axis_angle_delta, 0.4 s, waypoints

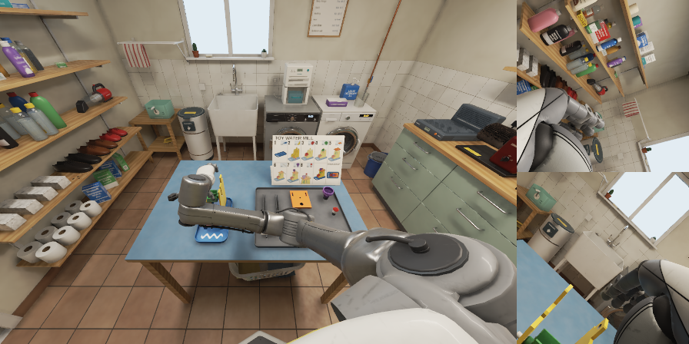R 679 -75 1068, 31 -22 -93, 89 -28 36, 104, tips 9 -10 133, 25 112 135, 7 112 135, -11 112 131. L 508 354 1468, 69 -71 16, -72 -64 26, 104, tips 9 10 133, 25 -112 135, 6 -113 135, -11 -113 131. Base. Head -26 41. Camera 131 -32 1579, 68 -33 -65, -43 -90 0

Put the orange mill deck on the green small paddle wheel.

right position: -2.9 -14.0 -5.1; rotation: -0.03 0.28 0.96 26.7; thumb: 0.0 0.1 0.0; index: 0.0 0.0 0.0; middle: 0.0 0.0 0.0; ring: 0.0 0.0 0.0
left position: 0.0 -0.2 0.0; rotation: 0.88 -0.25 0.41 0.1
base: 0.0 0.0 0.0
head: 0.2 0.0
